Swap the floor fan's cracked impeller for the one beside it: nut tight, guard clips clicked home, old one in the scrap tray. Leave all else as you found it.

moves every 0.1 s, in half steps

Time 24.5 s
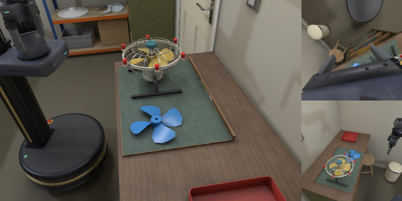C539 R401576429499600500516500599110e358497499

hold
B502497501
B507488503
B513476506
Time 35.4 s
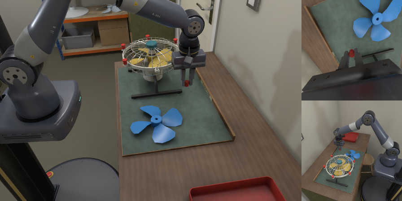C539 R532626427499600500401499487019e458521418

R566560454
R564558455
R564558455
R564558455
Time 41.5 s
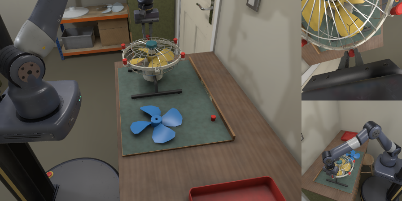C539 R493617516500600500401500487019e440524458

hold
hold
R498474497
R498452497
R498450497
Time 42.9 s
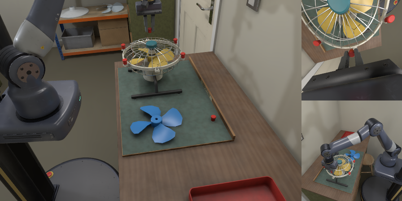C539 R497606510500600500401500487019e440520453

R560484418
R562488417
R565492415
R565496415
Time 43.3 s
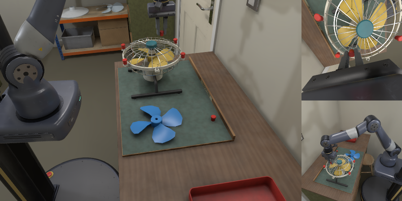C539 R511603493500600500401500487019e445519445

R565504415
R563506416499500498500
R563508416
R563512416
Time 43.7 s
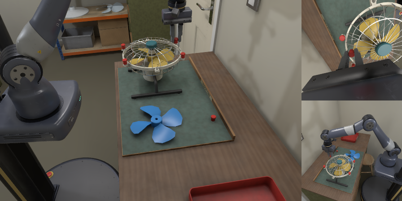C539 R525604476500600500401500487019e452522438

R562522417
R557532422
R549554436
R540576448
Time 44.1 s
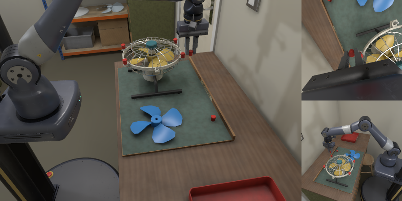C539 R538612460500600500401500487019e461528432

R531588457
R529590461
R529592461
R529590461
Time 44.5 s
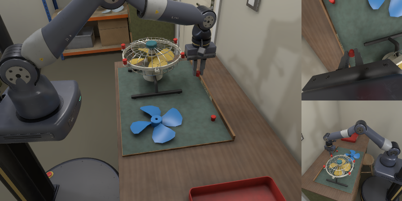C539 R545633451500600500401500487019e470539430

R524586466
R520582470
R513568482
R504548491
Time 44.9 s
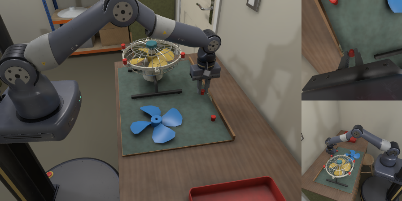C539 R550650445500600500401500487019e477551428

R501530497
R499518498
R497508499
R497502499
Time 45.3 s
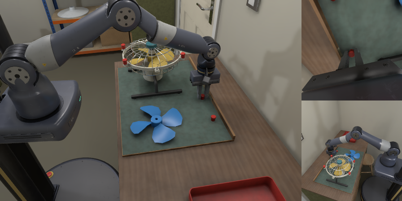C539 R550655445500600500401500487019e478554428

hold
hold
R497500499500500500513
hold
hold
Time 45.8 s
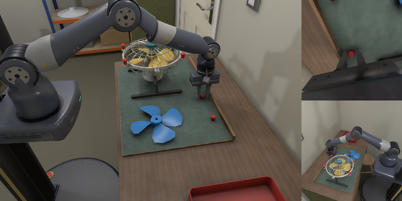C539 R550656445500600500401500487031e478554428

hold
R499488498
R499474498
R498448501
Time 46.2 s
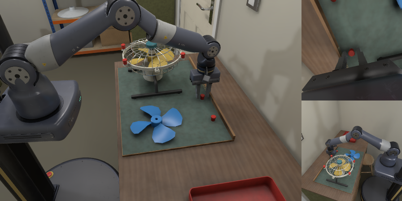C539 R550653445500600500401500487032e477552428

R494420506500504500500
R490404515500510500500
R483400528500514500500
R479404540500520500500
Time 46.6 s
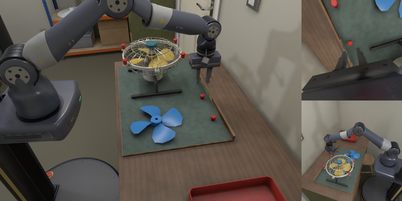C539 R548635448501600500400501493032e472542429

R478406547501524502500
R476412552501528502500
R474414556500530500500
R471430562500532500500
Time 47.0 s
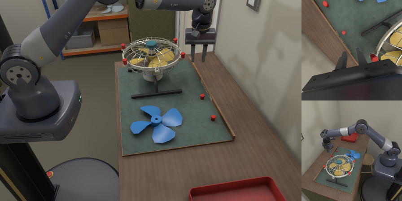C539 R544615460500600500401500513032e466534433

R469452568500534500500
R470474569501536502500
R467488569501538502500
R467496569500538500500
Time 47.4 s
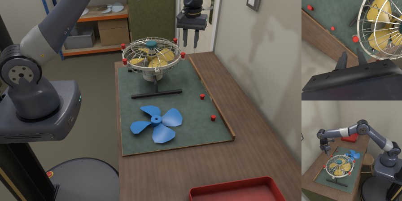C539 R537609475500600500408500540032e462532440

R468498570502536499500
R468498570502536499500
R467498569500538500500
R466498567501536502500
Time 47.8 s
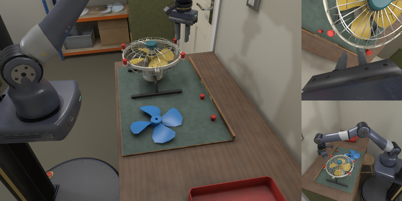C539 R531609490500600499423501563032e459533447

R472498564503534501500
R477500549502528499500
R482500533500518500500
R489498518500510500500
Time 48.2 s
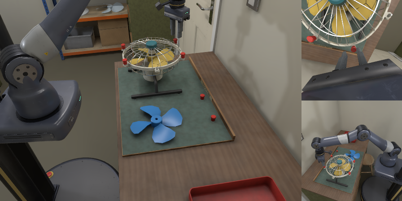C539 R526609502500600500437500578032e457536453

hold
hold
hold
R499508498
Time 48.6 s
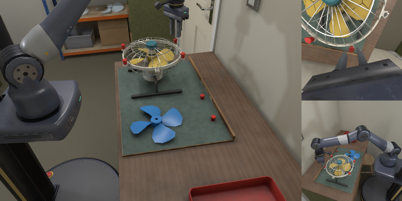C539 R525609503500600500438500579032e457536454

R499516498
R499526498
R499532498
R498528497
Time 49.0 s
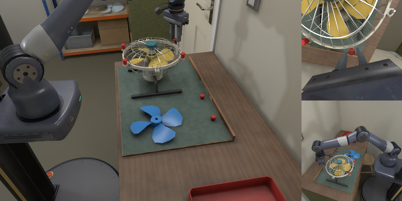C539 R526615503500600500438500579032e458538454

R498516497
hold
R497500499
R497498499500500500469
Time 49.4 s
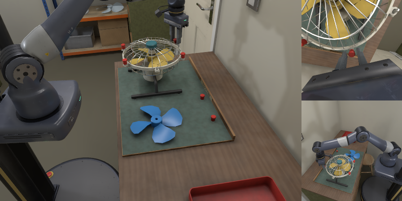C539 R526617503500600500438500579032e458538454

hold
hold
hold
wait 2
R498474497
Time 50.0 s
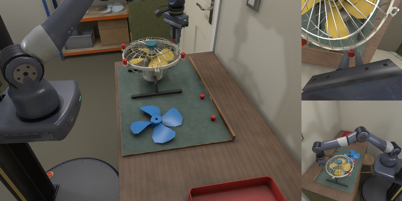C539 R526617503500600500438500579018e458538454

R498452497
R498446497
R496470497
R499486498
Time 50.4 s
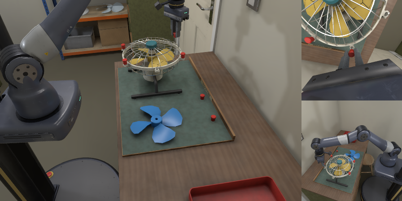C539 R526609503500600500438500579018e457536454

hold
hold
R497498499
hold
hold
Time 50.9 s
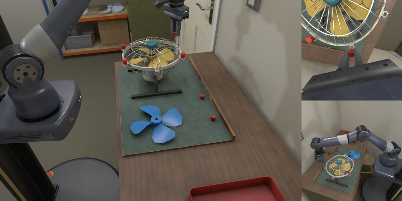C539 R526608503500600500438500579018e457536454

R504496482
R510494465
R520492438
R528494418
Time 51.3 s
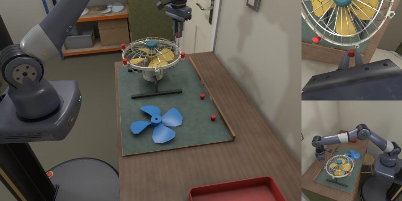C539 R528607496500600500438500579018e458534450

R533496404
R534498401
R533502399
R534508401
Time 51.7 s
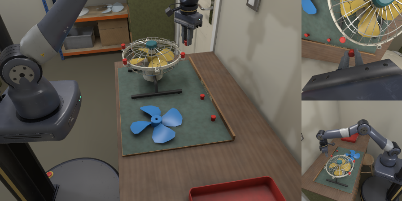C539 R536608475500600500438500579018e461531440

R532524406
R530544414
R526562424
R524574432
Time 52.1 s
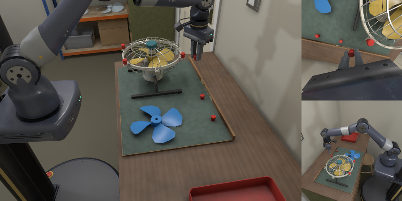C539 R543617457500600500438500579018e465533432

R522580437
R520580438
R520580438
R520580438500502500500
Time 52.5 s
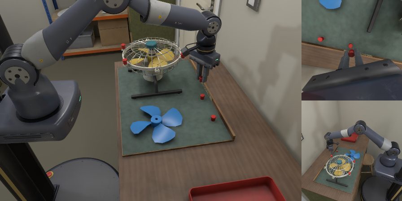C539 R548635443500600500438500579018e472541426

R518576446
R516574454
R509562472
R503546489
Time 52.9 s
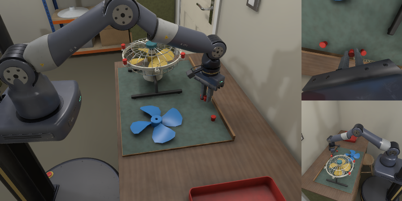C539 R552651434499600500439499579018e478551422

R501530497
R499520498
hold
R497500499
